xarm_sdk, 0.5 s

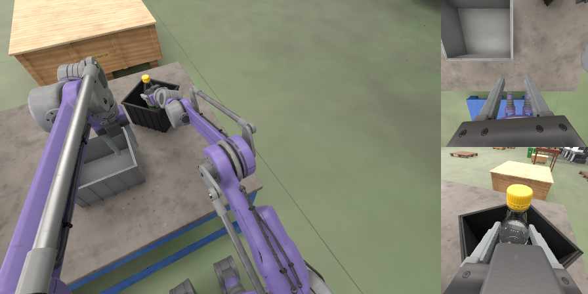R 840 -94 138, 87 19 -45, 21 -98 0, 62. L 477 50 261, 0 0 -100, 10 -100 0, 43. Camera 26 -33 776, 52 -26 -82, -46 -89 0
right.set_servo_cartesian([840.3, -94.4, 138.4, -180.0, -63.2, 12.3])
right.set_gripper_position(660)
left.set_servo_cartesian([477.2, 49.6, 260.9, 180.0, 0.3, 5.5])
left.set_gripper_position(457)

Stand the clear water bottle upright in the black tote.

right.set_servo_cartesian([839.1, -94.9, 130.5, -180.0, -63.1, 12.3])
right.set_gripper_position(597)
left.set_servo_cartesian([476.8, 49.7, 261.0, 180.0, 0.3, 5.5])
